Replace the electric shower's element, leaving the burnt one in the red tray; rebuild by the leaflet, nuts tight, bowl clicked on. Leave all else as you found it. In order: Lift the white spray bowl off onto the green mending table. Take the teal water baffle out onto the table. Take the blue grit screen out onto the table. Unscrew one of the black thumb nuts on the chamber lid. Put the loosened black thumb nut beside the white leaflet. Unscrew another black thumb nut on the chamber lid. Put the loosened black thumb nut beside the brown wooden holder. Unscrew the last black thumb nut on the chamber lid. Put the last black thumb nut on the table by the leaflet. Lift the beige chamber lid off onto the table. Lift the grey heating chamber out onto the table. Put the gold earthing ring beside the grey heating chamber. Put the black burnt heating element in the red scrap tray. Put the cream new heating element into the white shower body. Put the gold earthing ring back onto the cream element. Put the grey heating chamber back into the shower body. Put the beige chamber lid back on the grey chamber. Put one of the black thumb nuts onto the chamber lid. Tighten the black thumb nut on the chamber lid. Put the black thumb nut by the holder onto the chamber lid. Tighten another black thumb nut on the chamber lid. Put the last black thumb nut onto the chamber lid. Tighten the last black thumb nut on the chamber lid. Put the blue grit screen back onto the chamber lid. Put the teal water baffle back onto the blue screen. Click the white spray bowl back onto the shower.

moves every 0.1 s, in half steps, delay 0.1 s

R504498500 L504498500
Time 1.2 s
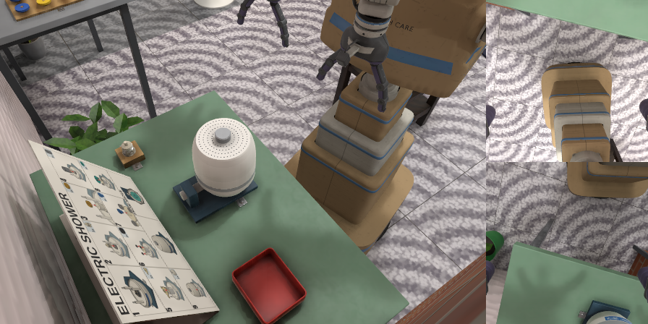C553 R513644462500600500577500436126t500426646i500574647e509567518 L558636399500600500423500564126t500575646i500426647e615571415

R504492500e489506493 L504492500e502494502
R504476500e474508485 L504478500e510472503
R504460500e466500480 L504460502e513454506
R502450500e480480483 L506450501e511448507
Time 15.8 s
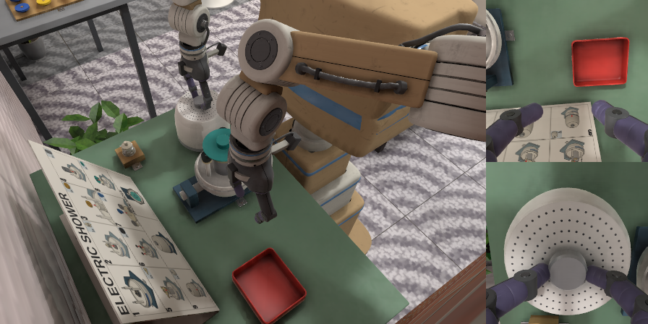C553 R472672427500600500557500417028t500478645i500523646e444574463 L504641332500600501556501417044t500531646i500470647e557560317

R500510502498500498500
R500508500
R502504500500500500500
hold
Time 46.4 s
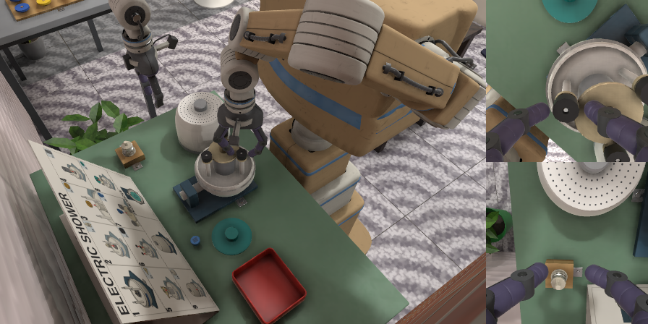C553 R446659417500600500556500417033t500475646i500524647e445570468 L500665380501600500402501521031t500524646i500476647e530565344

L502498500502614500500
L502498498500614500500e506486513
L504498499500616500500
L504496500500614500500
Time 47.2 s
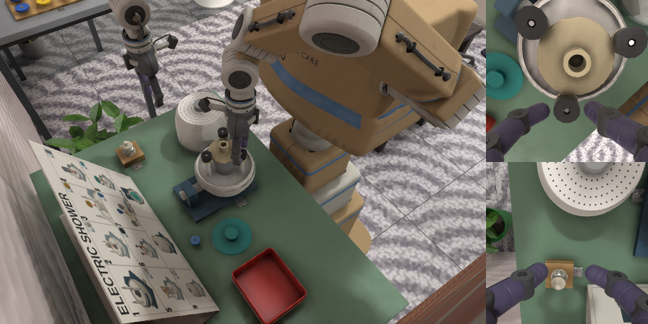C553 R446659417500600500556500417033t500475646i500524647e445570468 L500665380500600500532500595030t500524646i500477647e533559350

L502502500500612500500e503490521
L504506500502606500500
L504502499502566500500
L502500498500524500500
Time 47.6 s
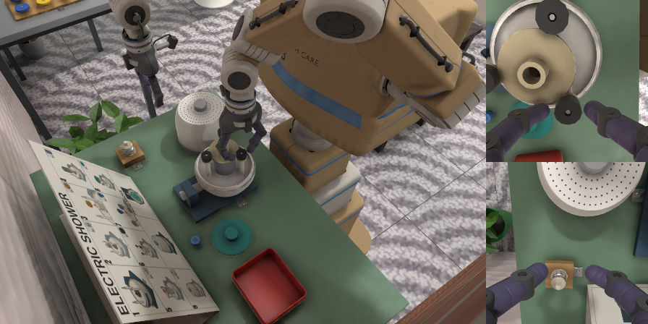C553 R446659417500600500556500417033t500475646i500524647e445570468 L500666381500600500594500534030t500524646i500477647e534556355

hold
L504498500
Lt500494500i500506500
hold
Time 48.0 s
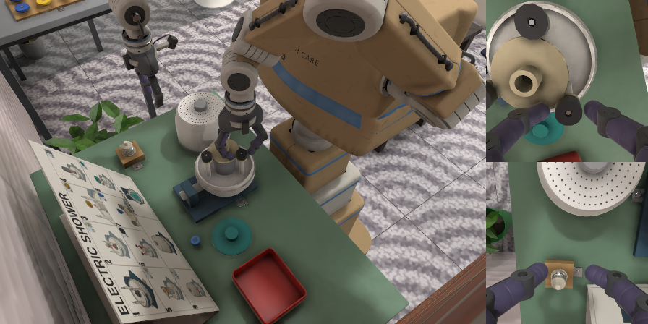C553 R446659417500600500556500417033t500475646i500524647e445570468 L500666380500600500596500529030t500523646i500477647e534556355

Lt500494500i500506500
Lt500498499
Lt500494498i500508497
Lt500489496i500516494
Lt500485494i500520491
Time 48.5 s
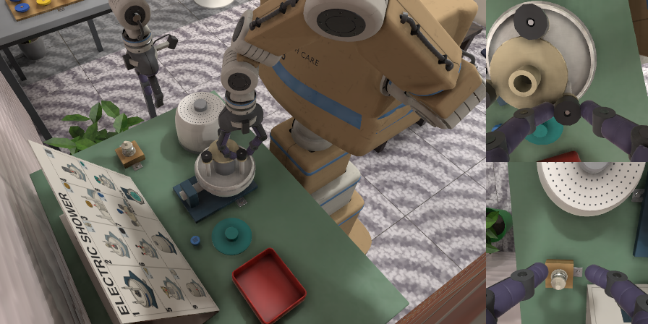C553 R446659417500600500556500417033t500475646i500524647e445570468 L500666380500600500596500530021t500519647i500482647e534556355

hold
Lt500485494i500520492
Li500519492
L502496498500492500500
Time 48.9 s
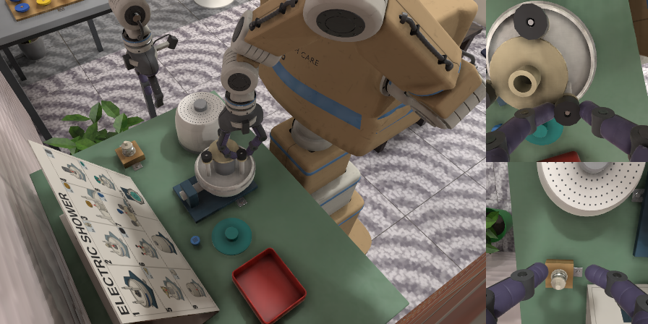C553 R446659417500600500556500417033t500475646i500524647e445570468 L500666380500600500595500530019t500518646i500483646e533557355

L502496500500452500500
L502496500500410500500
L502496500500390500500e494512483
L502496500500388502500
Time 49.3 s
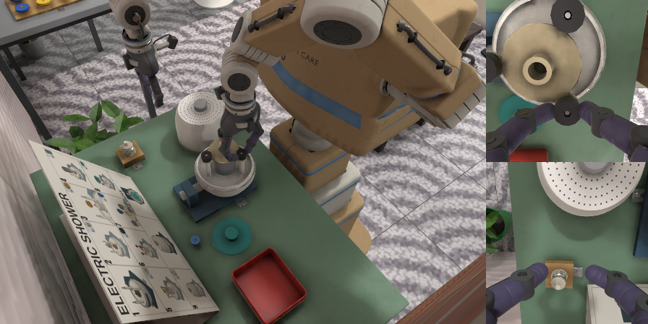C553 R446659417500600500556500417033t500475646i500524647e445570468 L500666380501600500566499575018t500518646i500483646e533558352

L502496500498384502500
L502496500500386500500
L502496500500386500500
L502496500500388500500e494512487
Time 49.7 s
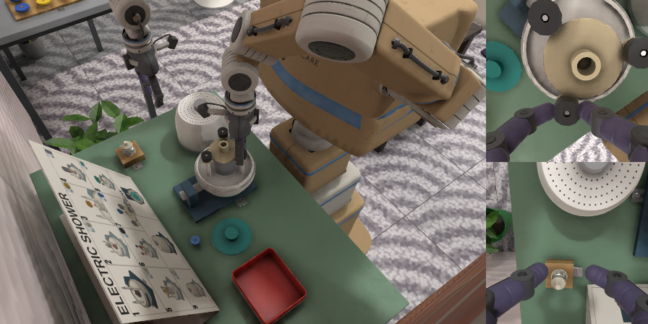C553 R446659417500600500556500417033t500475646i500524647e445570468 L500666380500600500497500600018t500518646i500483646e531561349

L502496500498388500500
L502496500498386502500
L502496500500386502500
L502496500500384500500
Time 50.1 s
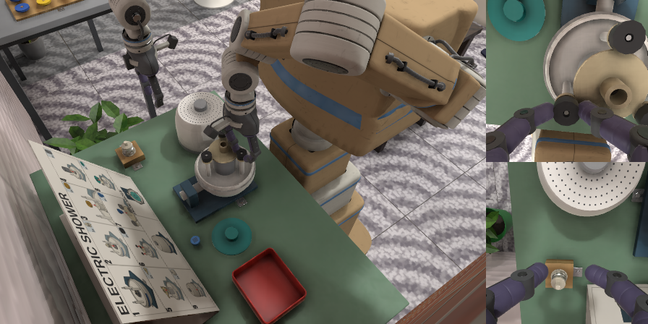C553 R446659417500600500556500417033t500475646i500524647e445570468 L500666380500600500417500555018t500517646i500482647e530565344

L502496500500388500500e495514491
L502496500498384500500
L504496500500384500500
L504496500500386500500
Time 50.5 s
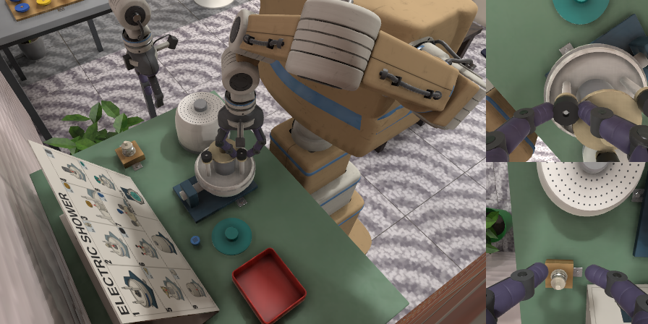C553 R446659417500600500556500417033t500475646i500524647e445570468 L500666380500600500401500485018t500517646i500482647e529567343

L502496502500388500500e493514493
L502496502498388500500
L502496502500386500500
L502496502500384500500
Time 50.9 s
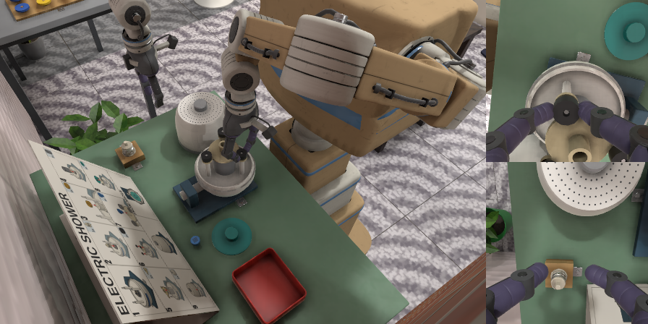C553 R446659417500600500556500417033t500475646i500524647e445570468 L500666380500600500446500416018t500517646i500482647e527570341

L502496502500386500500e495514493
L502496502500388500500
L502496502500386502500
L502496500500392502500
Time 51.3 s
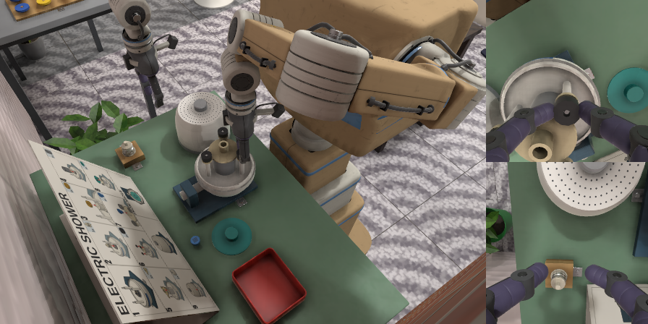C553 R446659417500600500556500417033t500475646i500524647e445570468 L500666380500600500538500407018t500517646i500482646e526575338

L502496502500434500500
L500496502500474500500
hold
hold
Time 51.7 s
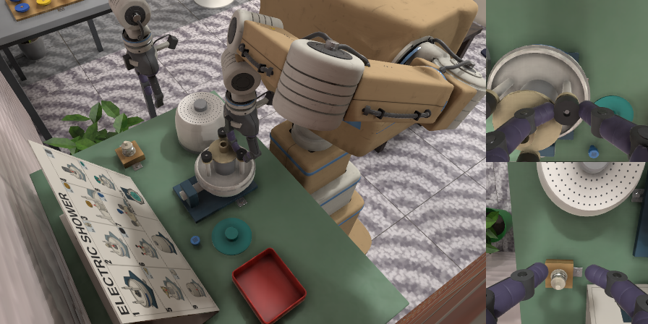C553 R446659417500600500556500417033t500475646i500524647e445570468 L500666380500600500564500423018t500518646i500483646e525577337

Lt500490496i500515494
Lt500496499i500505499
L502496500t500501500i500499500
L502496500t500503500i500497500
Lt500504500i500495500
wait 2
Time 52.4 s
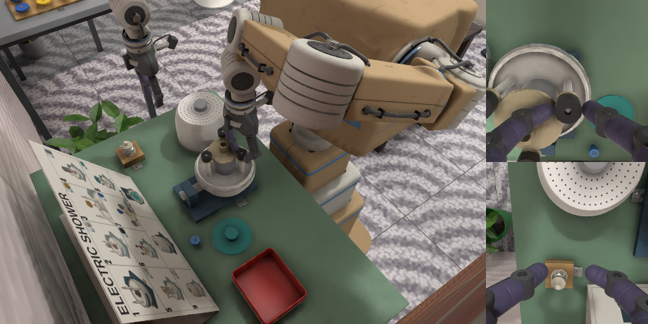C553 R446659417500600500556500417033t500475646i500524647e445570468 L500666380500600500564500423027t500522646i500479647e525576337

hold
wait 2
L504498500500508500500
L504494500500548500500e505486507
L502490498500590500500
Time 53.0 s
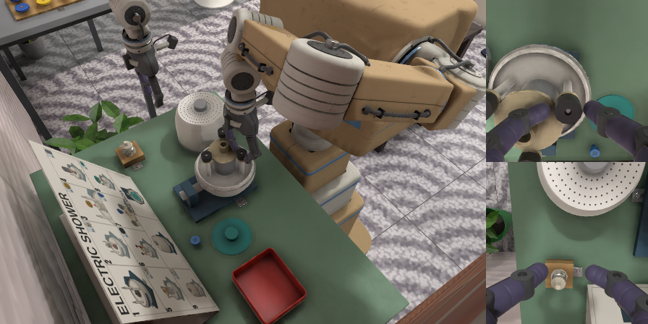C553 R446659417500600500556500417033t500475646i500524647e445570468 L500666381500600500558500419029t500523647i500477647e526575338

L502492498500610500500
L502496500500612500500
L504498500500614500500
L504498500500616500500e507480511
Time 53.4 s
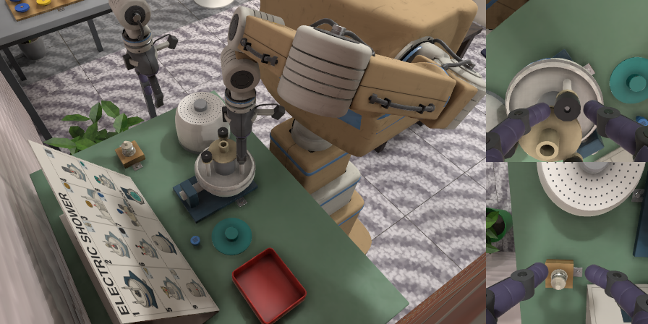C553 R446659417500600500556500417033t500475646i500524647e445570468 L500665380500600500493500400029t500523647i500477647e527572339

L502498498500614500500
L502498498500616500500
L502498500502614500500
L504498500502614500500e507484511
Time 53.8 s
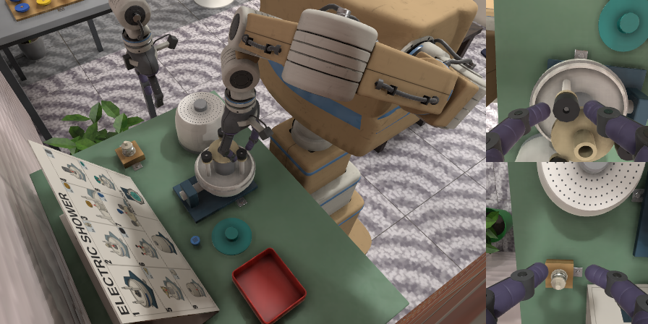C553 R446659417500600500556500417033t500475646i500524647e445570468 L500665380500600500420500440029t500523647i500477647e528569341

L504498499500614500500
L504496500500614500500
L502496500502612500500
L502498498502614500500
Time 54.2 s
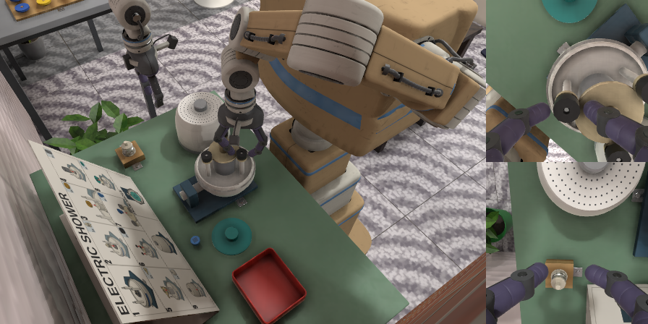C553 R446659417500600500556500417033t500475646i500524647e445570468 L500665381501600500402501521029t500523647i500477647e529565344

L502498498500616500500e508484515
L504498500500614502500
L504498500502614502500
L502498500502612500500e506486515
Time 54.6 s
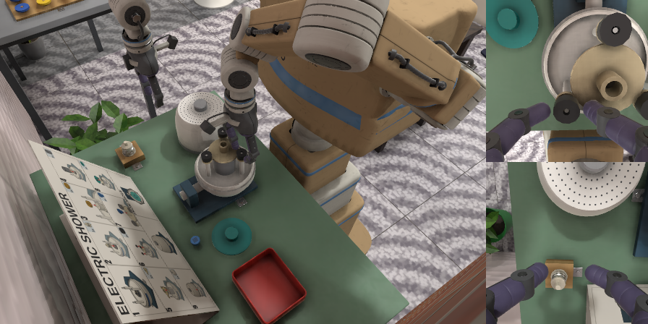C553 R446659417500600500556500417033t500475646i500524647e445570468 L500665381500600500460500592029t500523646i500477647e532561347

L502498498500614500500
L502498498500616500500
L502498500500612500500
L502498500502614500500
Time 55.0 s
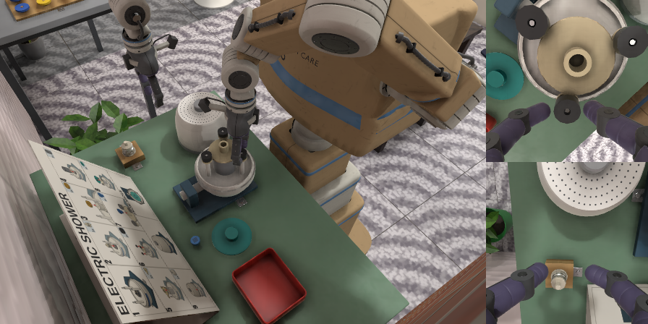C553 R446659417500600500556500417033t500475646i500524647e445570468 L500665380500600500542500591029t500523646i500477647e533558351

L504500500502614500500e504490519
L504504499500606500500
L504504499500570500500
hold
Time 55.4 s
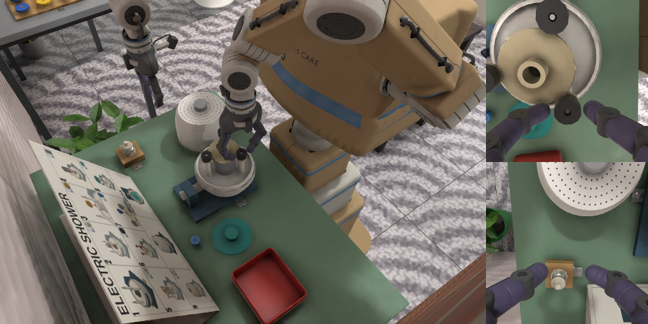C553 R446659417500600500556500417033t500475646i500524647e445570468 L500666380500600500594500534029t500523646i500477647e534556355

L502498500
hold
Lt500494500i500506500
hold
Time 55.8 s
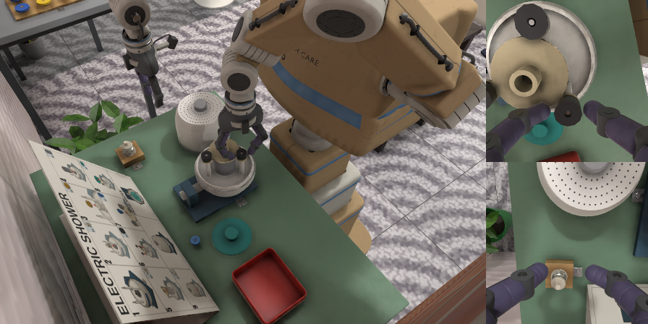C553 R446659417500600500556500417033t500475646i500524647e445570468 L500666381500600500595500530027t500522647i500478647e533557355

Lt500494500
Lt500498499i500501499
Lt500493497i500508497
Lt500488495i500516494
Lt500485494i500519492
hold
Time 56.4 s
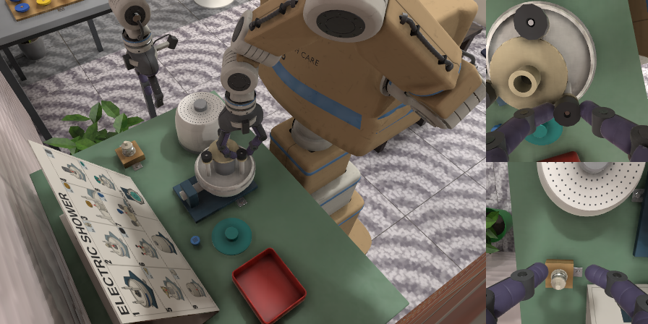C553 R446659417500600500556500417033t500475646i500524647e445570468 L500666381500600500595500530019t500518646i500483646e533557355

hold
hold
L502496498500492500500
L502496498500454500500
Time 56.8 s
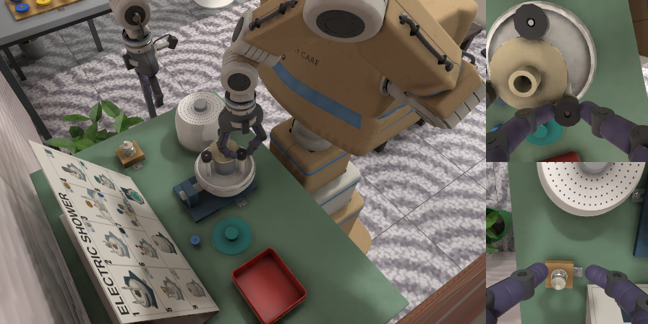C553 R446659417500600500556500417033t500475646i500524647e445570468 L500666381500600500595500530018t500518646i500483646e533557355

L502496498500412500500
L502496498500390502500
L502496500498384502500e494512485
L502496500498384500500
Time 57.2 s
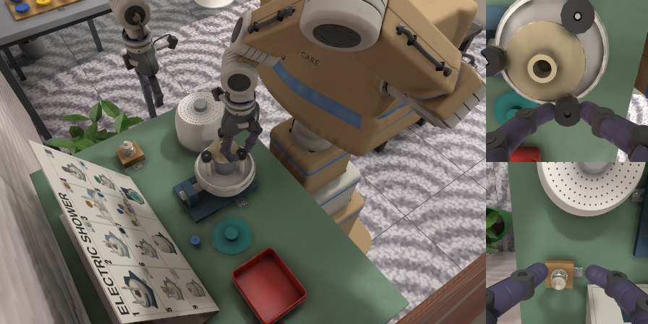C553 R446659417500600500556500417033t500475646i500524647e445570468 L500666380500600500566500575018t500518646i500483646e532559351

L504496500500386500500
L504496500500386502500e494512483
L504496500500388500500
L502496500500384500500
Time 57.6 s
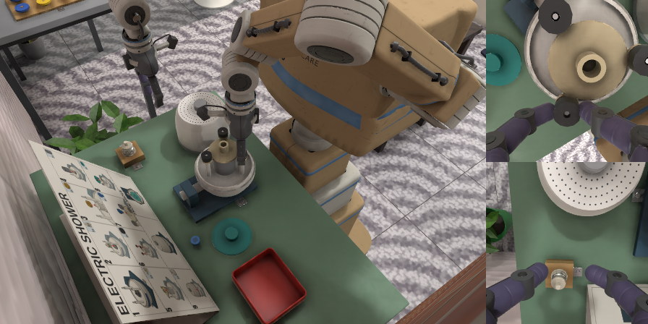C553 R446659417500600500556500417033t500475646i500524647e445570468 L500666380500600500477500597018t500518646i500483646e531562347

L502496500500386500500e494514487
L504496500498384500500
L504496500498388500500
L502496500500388500500
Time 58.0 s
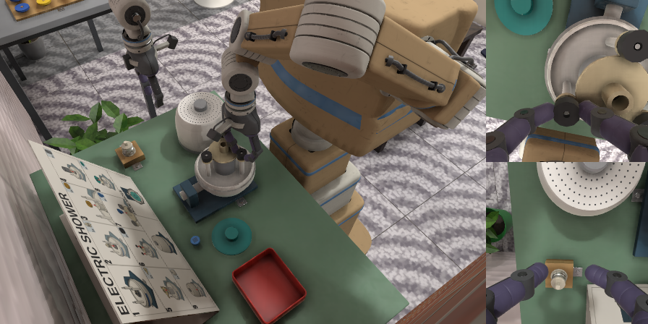C553 R446659417500600500556500417033t500475646i500524647e445570468 L500666380500600500417500555018t500517646i500483646e530564345

L502496500500386500500
L504496502500386500500e495514491
L502496502498386500500
L502496502498386500500
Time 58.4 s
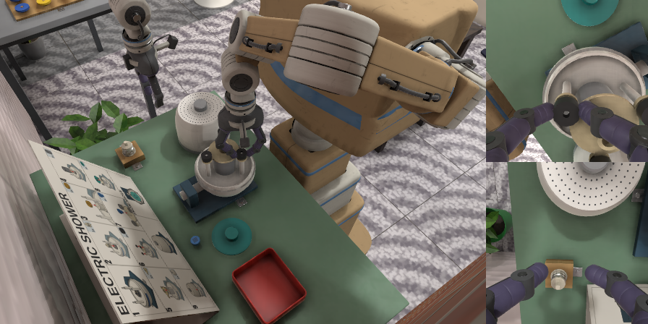C553 R446659417500600500556500417033t500475646i500524647e445570468 L500666380500600500403500474018t500517646i500483646e528568342

L502496502500386500500
L502496502500386502500e495514489
L502496502500386502500
L502496502500386500500
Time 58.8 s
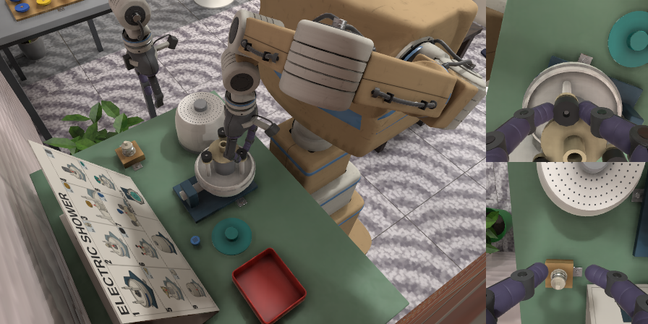C553 R446659417500600500556500417033t500475646i500524647e445570468 L500666380500600500455500410018t500517646i500483646e527571340

L500496502500384500500
L500496502500388500500e495514493
L500496502500394500500
L500496500500430500500
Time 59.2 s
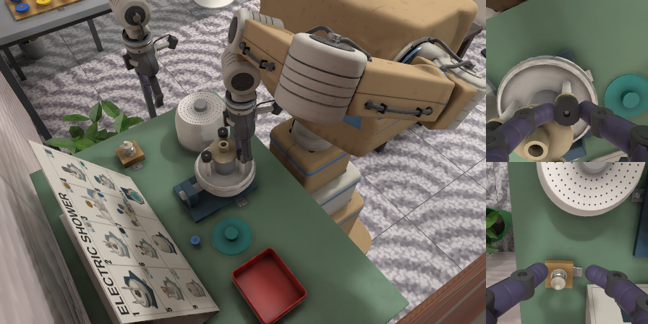C553 R446659417500600500556500417033t500475646i500524647e445570468 L500666380500600500537500407018t500517646i500483646e526575338

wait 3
Lt500493498i500510497
Lt500501500i500501500
Lt500502500i500498500
Lt500504500i500496500
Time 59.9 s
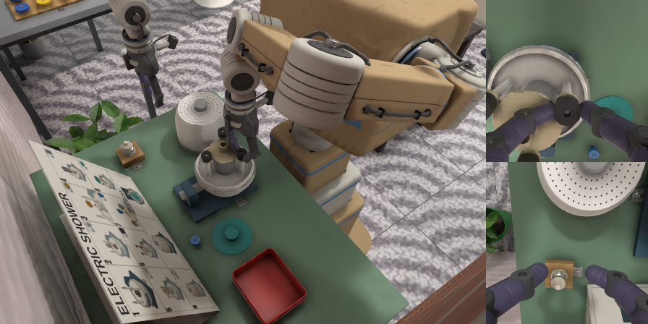C553 R446659417500600500556500417033t500475646i500524647e445570468 L500666380501600500563500423020t500519646i500482646e525576337

Li500496500
L504498500
Lt500501500
Li500499500
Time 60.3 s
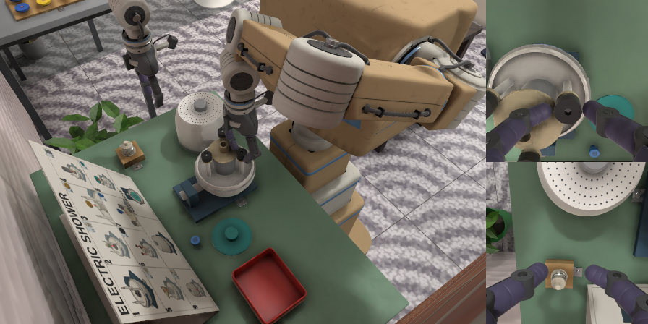C553 R446659417500600500556500417033t500475646i500524647e445570468 L500666380500600500563500422028t500523646i500478646e525576337

hold
Li500499500
L504496500500524500500
L504492500500570500500
L502490500500602500500e507480509
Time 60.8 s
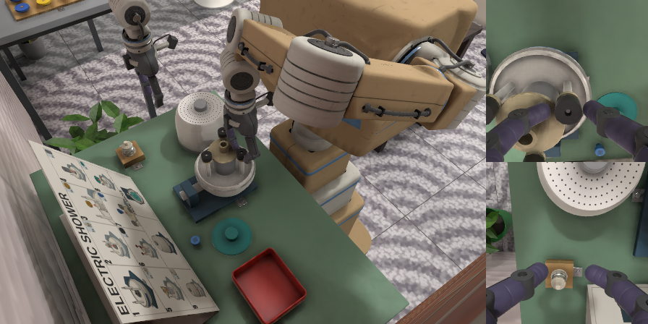C553 R446659417500600500556500417033t500475646i500524647e445570468 L500666381501600500552500415029t500523646i500477646e525576338

L502494498500614500500t500501500e509478507
L504498499500614500500
L504498499502614500500
L502496500502616500500
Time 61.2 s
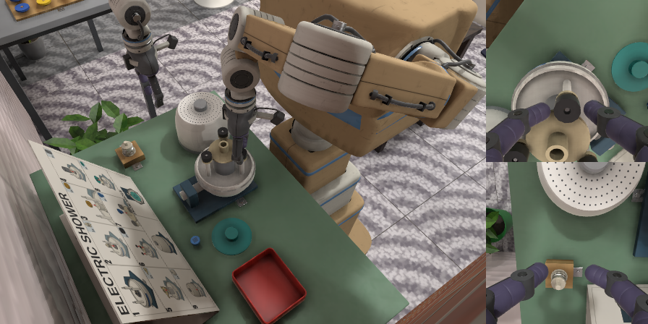C553 R446659417500600500556500417033t500475646i500524647e445570468 L500665380501600500462500408030t500524646i500477646e527571340

L502498500500614500500e507480511
L502498500500616500500
L502498500500616500500
L502498498502614500500
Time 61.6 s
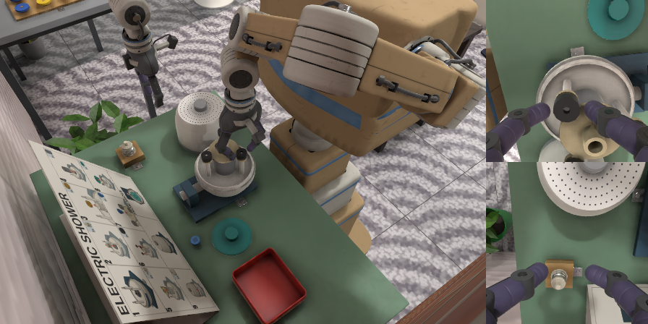C553 R446659417500600500556500417033t500475646i500524647e445570468 L500665381501600500405500468030t500524646i500477646e528568342

L504498499502616500500e509484509
L504498500502612502500
L504498500500612502500
L502496500500616500500
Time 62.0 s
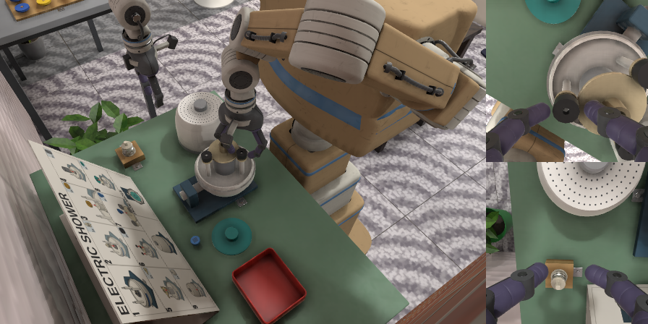C553 R446659417500600500556500417033t500475646i500524647e445570468 L500665380500600500414500550030t500523646i500477646e530564345

L502498500500612500500e506484515
L502498498500612500500
L504498499502612500500
L502498498502616500500
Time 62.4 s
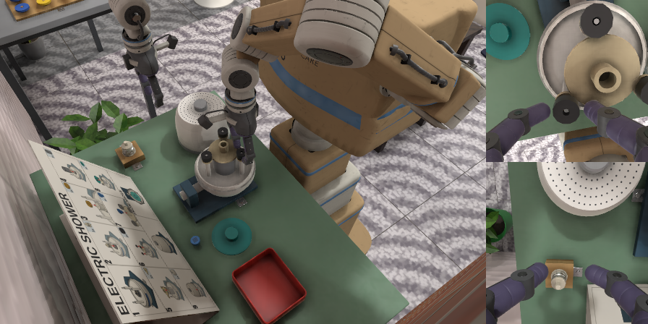C553 R446659417500600500556500417033t500475646i500524647e445570468 L500665381500600500480500598030t500524646i500477646e532561348

L502498498500614500500e506486517
L502498500500612500500
L504498500500616500500
L504500500502614500500
